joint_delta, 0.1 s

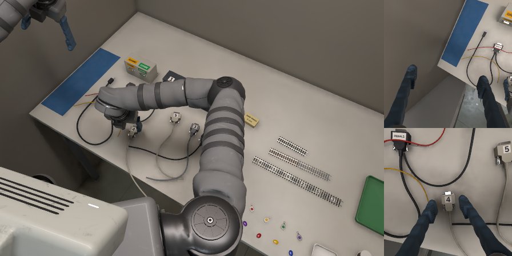R joints 81 26 -101 102 -145 96 -107, 536 -90 56, 24 -10 -97, -36 -93 0, 46. L joints 99 3 -75 49 117 -139 65, 703 90 371, 25 28 -93, -41 -84 -36, 124. Camera -54 -178 977, 50 -12 -86, -20 -98 2

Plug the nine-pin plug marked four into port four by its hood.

R482494499484490495525500 L500500500500499501499500
